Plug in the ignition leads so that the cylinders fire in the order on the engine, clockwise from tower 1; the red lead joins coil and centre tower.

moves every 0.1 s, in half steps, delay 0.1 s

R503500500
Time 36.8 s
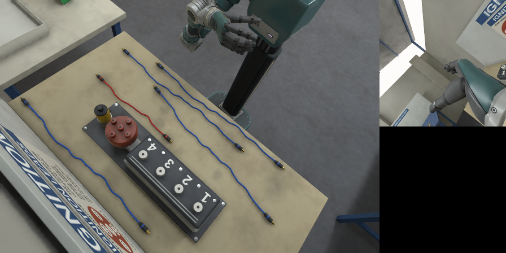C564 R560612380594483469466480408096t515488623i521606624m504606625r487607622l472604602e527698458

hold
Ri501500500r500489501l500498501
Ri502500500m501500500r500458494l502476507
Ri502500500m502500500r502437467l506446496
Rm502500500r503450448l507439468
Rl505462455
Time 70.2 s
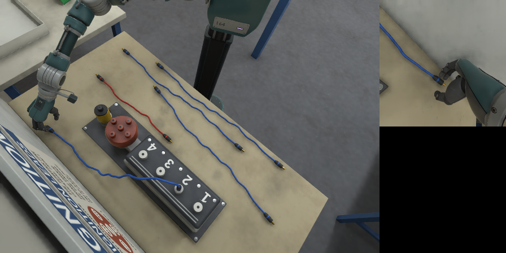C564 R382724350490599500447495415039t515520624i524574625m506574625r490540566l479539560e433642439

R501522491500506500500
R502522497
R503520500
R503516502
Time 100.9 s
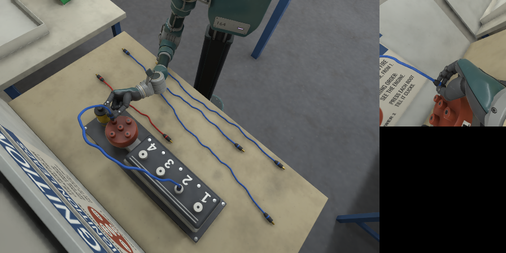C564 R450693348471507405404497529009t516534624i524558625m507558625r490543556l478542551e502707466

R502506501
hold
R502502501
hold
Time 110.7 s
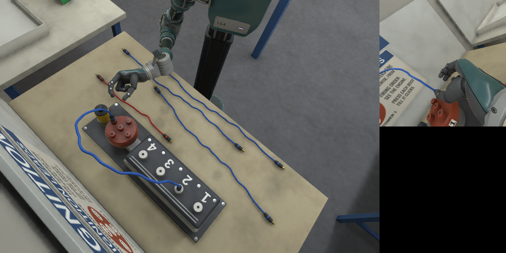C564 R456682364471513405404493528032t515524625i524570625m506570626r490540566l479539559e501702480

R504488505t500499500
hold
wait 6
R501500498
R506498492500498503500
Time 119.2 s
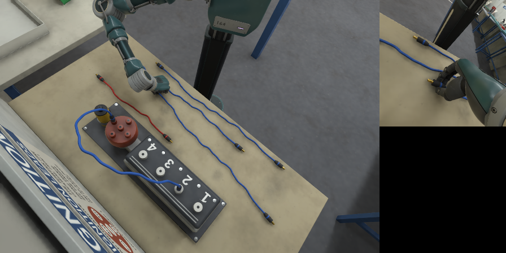C564 R488730402493600505577502564011t516530625i524555625m505556624r490540559l479540553e440663449

hold
R505508504t501517495i498493497m500495498
Rt500501500i500499500m500499500r500499501l500499501
R503506502t500499500i500501500m500501500
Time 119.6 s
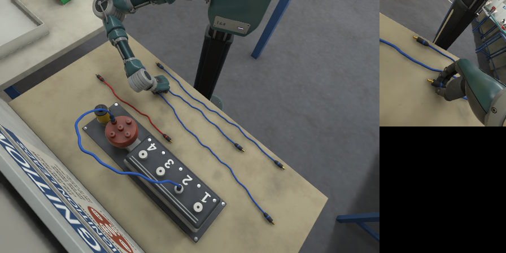C564 R488730402493600506577501564011t516530625i524556626m505556624r490541557l478541552e440663449

R500504503t500499500i500501500m500502500l500500501
Rt500498500i500502500m500502500
Rt500509498i499496499m501499500r500500508l501499507
Rt501519495i498490497m500494498r500500506l501499505
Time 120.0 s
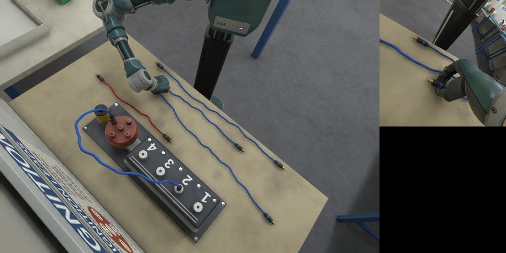C564 R489729402494600506576501564015t516528625i524558626m506559625r490540558l478541553e440663449

R502504501t502529490i497486495m500489495r500501501l500500501
Rt503532488i497485494m499488494r500500497l500500498
R503504502m499488494r500500497l501500498
Ri496485494r500500497l501501498
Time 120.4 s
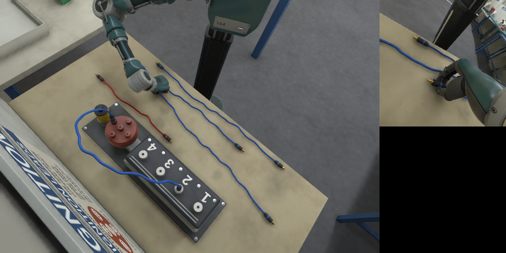C564 R488729402494600506577501564011t515531625i525556626m506557624r491540561l479540556e440663449

Rl501501498
Rr500500497l500500498
Rr499501497l500500498
hold
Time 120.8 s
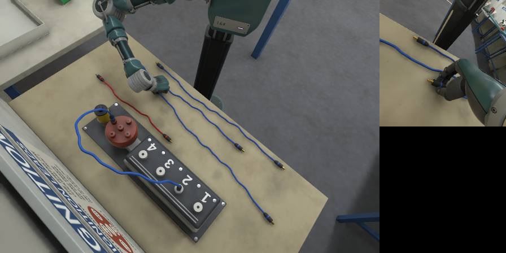C564 R488729402494600506577501564010t515531625i524556626m505557624r491540558l479540553e440663449

hold
Rr500501499l500501499
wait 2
R503486502500502500500t504530487r500502499
R503466502500506500500
R500442503494516501500
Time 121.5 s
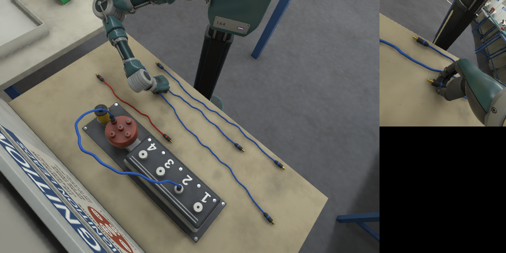C564 R488729402494600506577500564010t515531625i524556626m505557624r490542556l478541551e440662449

R502428501489528502500
R498422496483540503500
R496424485482550504500
R491430469481552506500
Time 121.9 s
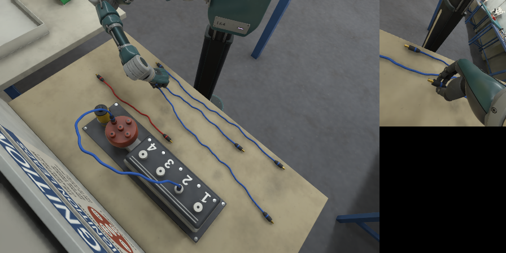C564 R488716401493600500587506549010t515532624i524556626m505557624r490543556l478542551e435649454

R486436455478554506500
R481444444477552508500
R479452437477552508500
R479458433474552508500
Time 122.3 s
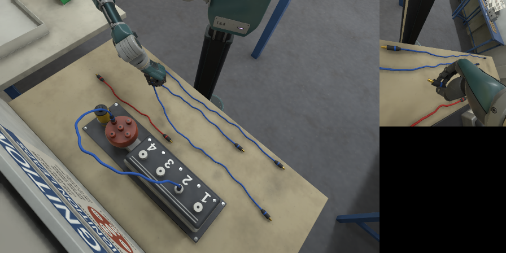C564 R484702393486598490598515512010t515532624i524556626m505557624r490543556l478542551e432629459

R476464431473552510500
R478468432472550512500
R478470432471548513500
R478470432469546515500
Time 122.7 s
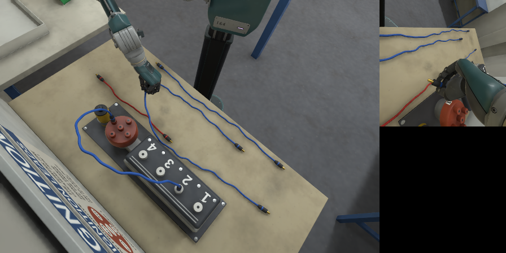C564 R479695378474594480594520474010t515532624i524556626m505557624r490543556l478542551e432622460

R481470431468544516500t505529489i496484493
R482472433466542520500
R482472433465542524500
R483474435466542527500
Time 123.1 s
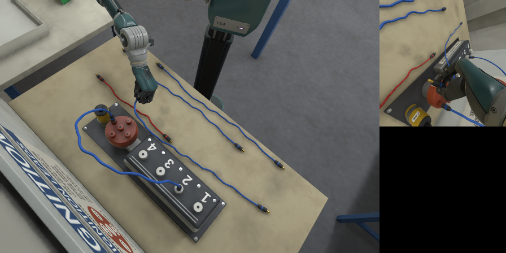C564 R473688364456585471579521442010t515531625i523556626m505557624r490543556l478542551e432631458

R483476435466542527500
R483476438468540531500
R485476439469540532500
R485478442471540536500
